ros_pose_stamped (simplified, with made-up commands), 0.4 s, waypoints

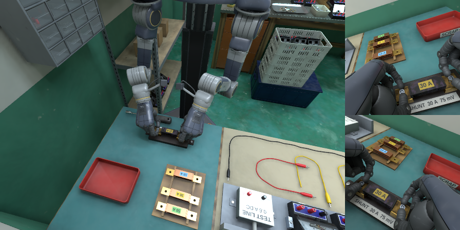R 461 -61 38, -5 37 -93, 99 12 0, 2, tips 18 34 106, 19 57 108, 7 44 66, -10 41 58, -22 41 53. L 461 36 38, 4 -37 -93, -99 -12 1, 2, tips 18 -35 106, 20 -58 108, 6 -44 64, -10 -41 58, -22 -41 52. Base. Camera 847 106 633, -62 -17 -77, -25 97 0
right_pose: {position: {x: 0.4606, y: -0.0607, z: 0.0380}, orientation: {x: -0.651, y: -0.735, z: -0.124, w: 0.143}}
right_gripper: {position: 0.0019}
right_thumb: {thumb_x: 0.0179, thumb_y: 0.0337, thumb_z: 0.1061}
right_index: {index_x: 0.0185, index_y: 0.0574, index_z: 0.1083}
right_middle: {middle_x: 0.0066, middle_y: 0.0437, middle_z: 0.0660}
right_ring: {ring_x: -0.0098, ring_y: 0.0412, ring_z: 0.0582}
right_little: {little_x: -0.0217, little_y: 0.0407, little_z: 0.0529}
left_pose: {position: {x: 0.4607, y: 0.0359, z: 0.0384}, orientation: {x: 0.735, y: -0.651, z: 0.137, w: 0.127}}
left_gripper: {position: 0.0016}
left_thumb: {thumb_x: 0.0178, thumb_y: -0.0346, thumb_z: 0.1057}
left_index: {index_x: 0.0196, index_y: -0.0583, index_z: 0.1081}
left_middle: {middle_x: 0.0065, middle_y: -0.0441, middle_z: 0.0643}
left_ring: {ring_x: -0.0100, ring_y: -0.0410, ring_z: 0.0577}
left_little: {little_x: -0.0219, little_y: -0.0414, little_z: 0.0525}
base: {forward: 0.0000, left: 0.0000, turn_left: 0.000}

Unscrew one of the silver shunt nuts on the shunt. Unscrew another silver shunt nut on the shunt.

right_pose: {position: {x: 0.4615, y: -0.0608, z: 0.0374}, orientation: {x: -0.856, y: -0.481, z: -0.165, w: 0.093}}
right_gripper: {position: 0.0045}
right_thumb: {thumb_x: 0.0179, thumb_y: 0.0319, thumb_z: 0.1066}
right_index: {index_x: 0.0185, index_y: 0.0585, index_z: 0.1082}
right_middle: {middle_x: 0.0066, middle_y: 0.0441, middle_z: 0.0656}
right_ring: {ring_x: -0.0098, ring_y: 0.0413, ring_z: 0.0582}
right_little: {little_x: -0.0214, little_y: 0.0407, little_z: 0.0531}
left_pose: {position: {x: 0.4607, y: 0.0355, z: 0.0390}, orientation: {x: 0.481, y: -0.856, z: 0.095, w: 0.166}}
left_gripper: {position: 0.0041}
left_thumb: {thumb_x: 0.0179, thumb_y: -0.0332, thumb_z: 0.1059}
left_index: {index_x: 0.0192, index_y: -0.0614, index_z: 0.1080}
left_middle: {middle_x: 0.0065, middle_y: -0.0431, middle_z: 0.0688}
left_ring: {ring_x: -0.0100, ring_y: -0.0405, ring_z: 0.0605}
left_little: {little_x: -0.0219, little_y: -0.0404, little_z: 0.0535}
base: {forward: 0.0000, left: -0.0001, turn_left: 0.000}
